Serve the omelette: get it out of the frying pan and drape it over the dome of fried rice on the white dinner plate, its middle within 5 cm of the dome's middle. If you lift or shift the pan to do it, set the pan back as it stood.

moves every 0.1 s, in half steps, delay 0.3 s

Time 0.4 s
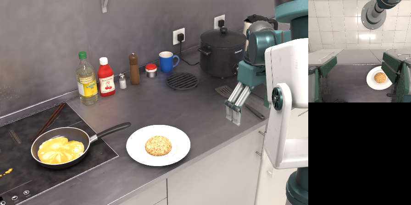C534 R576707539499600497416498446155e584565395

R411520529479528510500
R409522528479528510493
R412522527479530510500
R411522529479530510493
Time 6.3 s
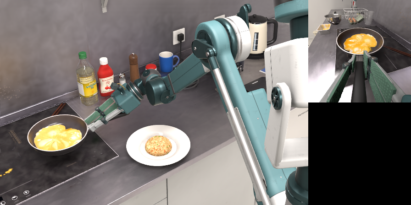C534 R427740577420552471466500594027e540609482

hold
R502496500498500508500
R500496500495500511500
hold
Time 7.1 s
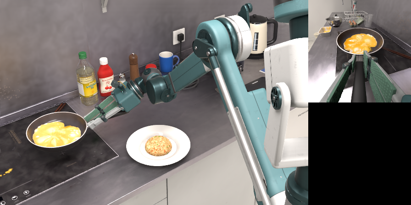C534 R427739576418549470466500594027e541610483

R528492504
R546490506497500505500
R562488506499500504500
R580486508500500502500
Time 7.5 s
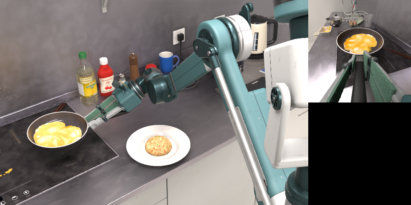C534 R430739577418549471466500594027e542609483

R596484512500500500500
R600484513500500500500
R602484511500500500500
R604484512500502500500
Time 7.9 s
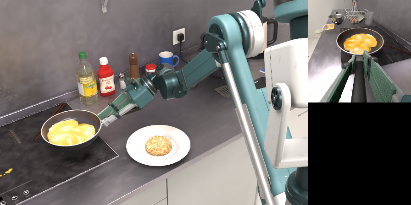C534 R447737579420553471466500594027e550605481

R604486512500500500500
R604486510498500500500
R604484512498500500500
R604484512500500500500
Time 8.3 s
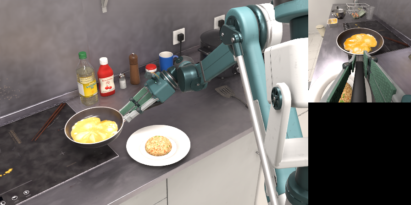C534 R470734582424559473466500594027e560600478

R604484514500502500500
R604484512500502500500
R604484512500500500500
R604484512500500500500
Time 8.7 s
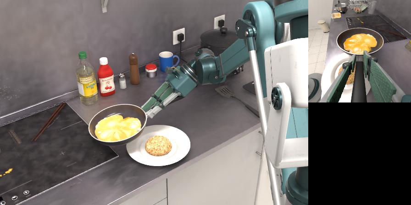C534 R493732585428564474466500594027e569596476

R604484514500502500500
R606484512500502500500
R604484512500500500500
R604484512500500500500
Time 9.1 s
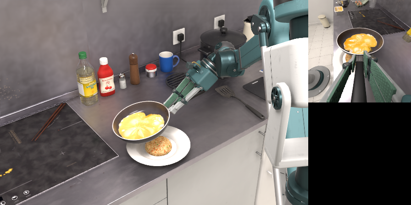C534 R513729587431568475466500594027e576594474

R604484514500502500500
R596486512500502500500
R584486509500500500500
R568488507500500502500
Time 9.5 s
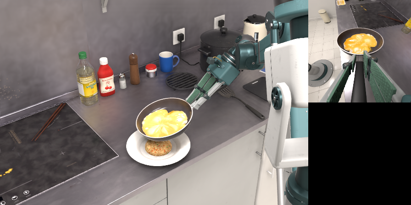C534 R539726590435573477466500594027e586592472

R552490506499500504500
R534494506499500504500
hold
hold
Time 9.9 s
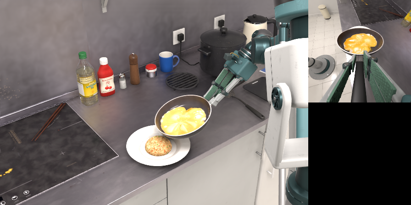C534 R555724592438575478466500594027e591592471

hold
hold
hold
hold
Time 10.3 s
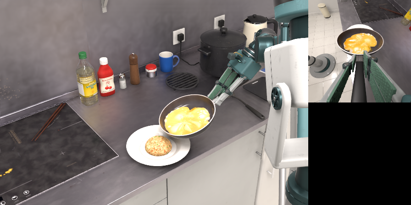C534 R556725593439576478466500594027e591591471

R498494498500500502500
R493492496501500496500
R483486492505500489500
R476482490506500485500
R468468487506500485500
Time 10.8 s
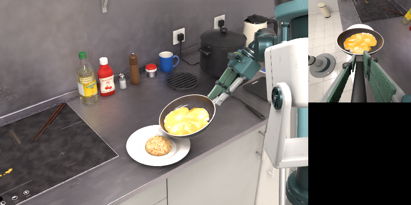C534 R556724592441578478466500594027e590590469

R463458490506502485500
R458448484506500483500
R455448483506500483500
R451448483506500483500
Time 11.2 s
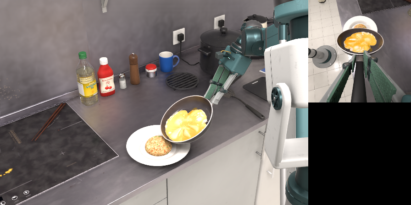C534 R551720591459590485466500594027e582583457

R449450482508500483500
R449452480506500485500
R453458481505500487500
R462468487502498492500
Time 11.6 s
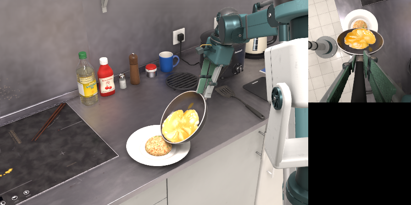C534 R542711588478597492467500594027e577578447

R474478490500498498500
R489488495499500504500
hold
hold
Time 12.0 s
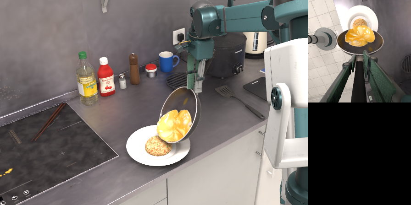C534 R532703584496600498466500594027e571575438

hold
hold
R500494500500500502500
hold
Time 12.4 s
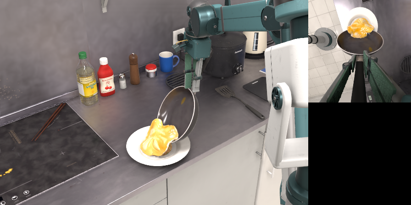C534 R530702583495600498466500594027e571574437

hold
hold
hold
hold
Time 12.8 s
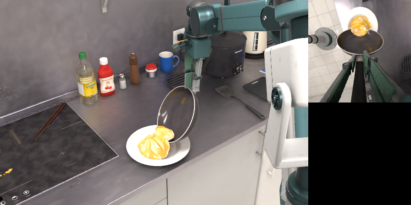C534 R531702583496600499466500594027e571574437

R500496500
R506496501
R521494507500500502500
R538490513500500500500
R547488517500502498500
R553490518500502498500
R553492518500500498500
